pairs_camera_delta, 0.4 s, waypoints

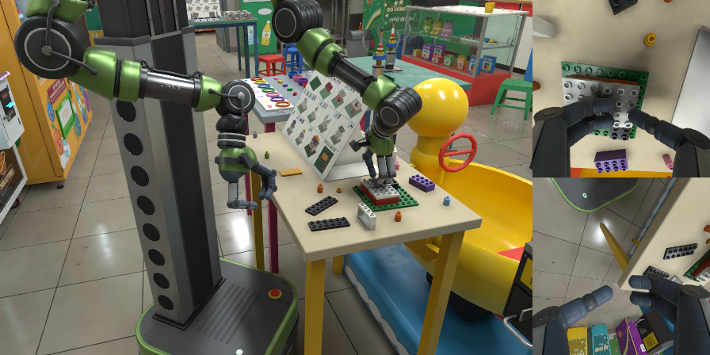R -11 59 878, 46 81 38, 64 -59 49, 19, tips 0 -19 130, 12 17 131, -12 17 131. L 295 8 1055, 3 89 46, -23 -44 87, 15, tips 0 17 128, 12 -15 129, -12 -15 130. Base. Camera 542, -3 -89 -46

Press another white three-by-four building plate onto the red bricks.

R: position x=+0 y=+0 z=+0 rotation rx=-0.1 ry=+0.0 rz=+0.0 grip=-1 thumb thumb_x=+0 thumb_y=+0 thumb_z=+0 index index_x=+0 index_y=+0 index_z=+0 middle middle_x=+0 middle_y=+0 middle_z=+0 | L: position x=+0 y=+0 z=-1 grip=+2 thumb thumb_x=+0 thumb_y=+1 thumb_z=+1 index index_x=+0 index_y=-1 index_z=+1 middle middle_x=+0 middle_y=-2 middle_z=+2 | base forward=+0 left=+0 turn_left=+0.0
